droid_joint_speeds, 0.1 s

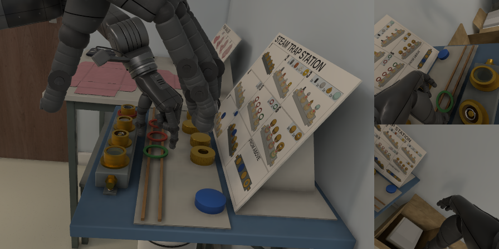R joints 106 60 -55 99 -101 104 -147, 473 -340 282, 0 0 -100, 100 0 0, 96, tips 15 -12 123, 21 106 124, 4 106 125, -13 107 122, -28 104 102. L joints 109 35 -105 101 80 -49 35, 530 59 50, 0 -1 -100, -79 61 0, 45, tips 15 -6 124, 15 -87 126, 6 -43 74, -10 -40 66, -21 -39 59. Torso joints 245. Base. Camera 478 -603 386, 15 90 -41, 99 -12 11

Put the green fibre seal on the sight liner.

[0.00, 0.00, 0.00, 0.00, 0.00, 0.00, 0.00, 0.00, 0.000, 0.000, 0.000, 0.000, 0.000, 0.000, 0.000, 0.000, 0.000, 0.000, 0.000, 0.000, 0.000, 0.000, 0.000, -0.15, -0.01, -0.05, 0.00, -0.20, 0.10, 0.08, 0.54, 0.000, 0.000, 0.000, 0.000, 0.000, 0.000, 0.000, 0.000, 0.000, 0.000, 0.000, 0.000, 0.000, 0.000, 0.000, 0.000, 0.000, 0.000, 0.00]
